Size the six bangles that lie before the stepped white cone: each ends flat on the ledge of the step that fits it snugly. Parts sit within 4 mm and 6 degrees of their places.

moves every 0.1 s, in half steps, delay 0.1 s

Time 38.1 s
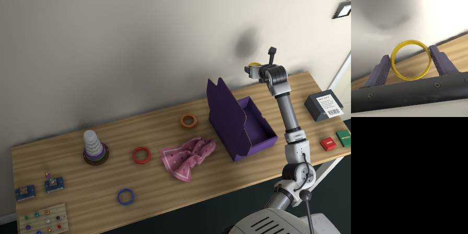C557 R586778495490566575599500513074e611780373

R433410478
R428412478502500499500
R428414478503500501500
R425416477503500501500
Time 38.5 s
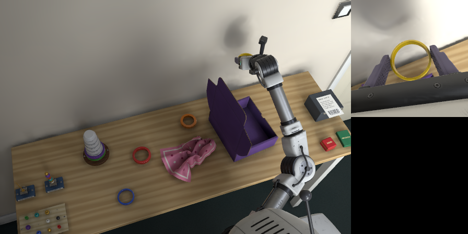C557 R572759490491565576599500513074e607769374

R424418477
R418422475
R416426474503500501500
R413432473
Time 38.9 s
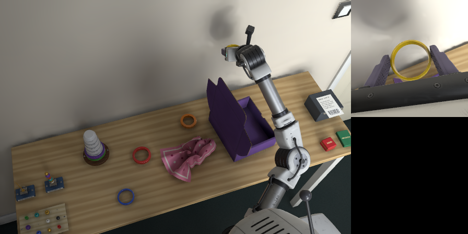C557 R556742485490564576599500512074e599758377

R409436473
R404440472502500499500
R401448470
R401456470503500501500e439476519
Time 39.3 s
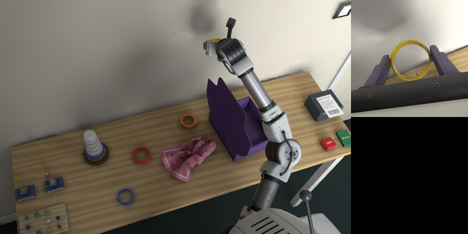C557 R537730480491563577599500512074e589748379

R398464468e434490523
R396472467e432488519
R394480464502502499500e431490517
R393490462e432498519
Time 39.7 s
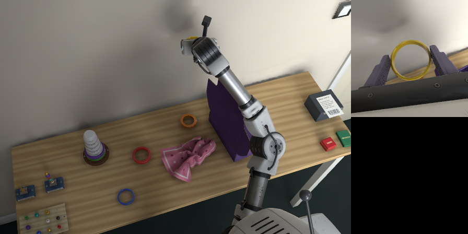C557 R516722473490562578599500512074e576744382

R393502462503500501500e438500517
R393510462e444498510
R396520458502500499500e447500507
R398530458502500499500
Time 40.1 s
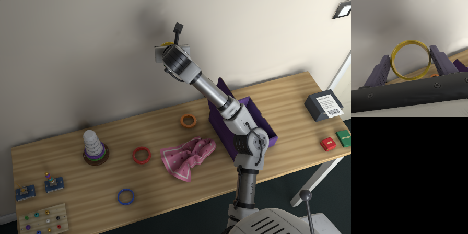C557 R494723465490561579599500512074e563743386

R403542458502500499500
R409550458503500501500
R413556458
R417562456
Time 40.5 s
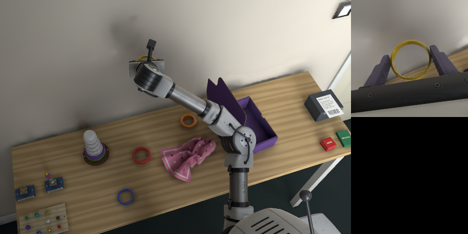C557 R474732456491560580599500512074e553744387

R420568457500500500500
R423572456502500499500
R426576457503500501500
R430578457503500501500e454532510
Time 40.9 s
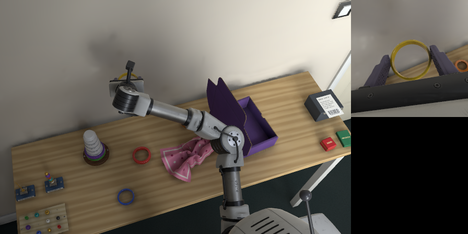C557 R458746447491559580599500512074e545748389

R430580457e455526506
R432580457e453522502
R434580456502500499500
R435582458
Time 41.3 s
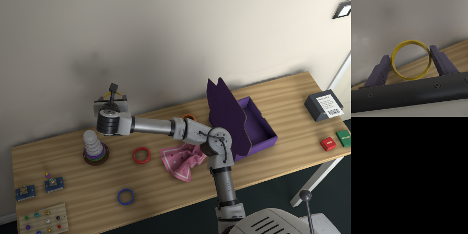C557 R443763438491558581599500511074e536754390

R433584458
R433582458
R433578458
R436572459
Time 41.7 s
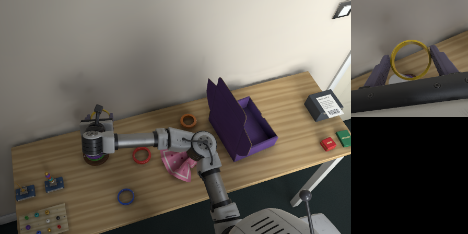C557 R430780429491558581599499511074e524761390

R443556467501500502500
R455538475
R475518487
R491506495
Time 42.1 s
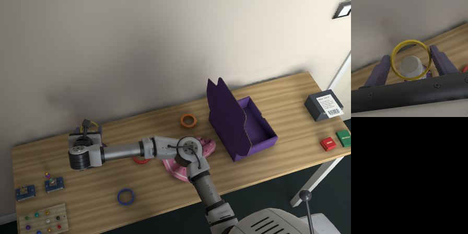C557 R419791423491557581599500511074e513766387

hold
hold
R499524503
R499552503
R499576503
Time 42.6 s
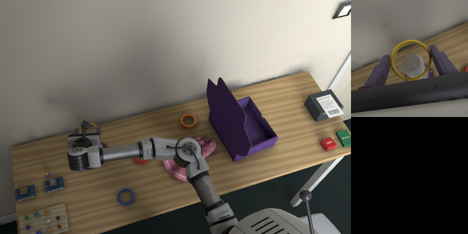C557 R418793423490557581599500511074e512767387

R499580503
R496572502
R498558501
R499542498
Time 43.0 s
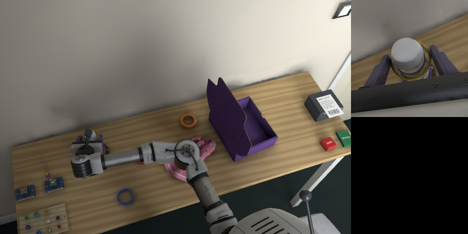C557 R418808423491558581599500511074e512775388

R501530497
R499520498
R500512500
R500506504
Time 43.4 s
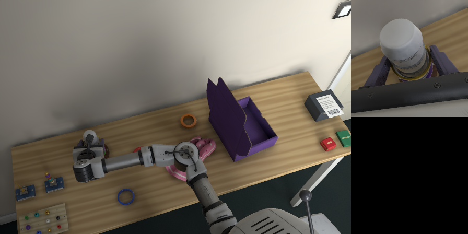C557 R418815423490558581599500511074e512779389

R499504507499500498500
R499510507490500498500
R499516503482500499500
R500520500482500499500
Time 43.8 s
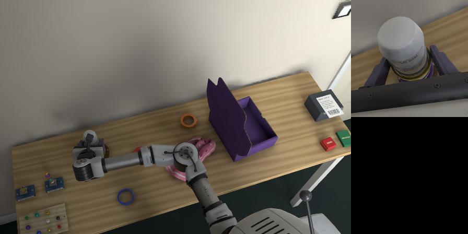C557 R418816424491560580599500511074e512779388

R502526499488500498500
R500532500
R499528503
R499528503
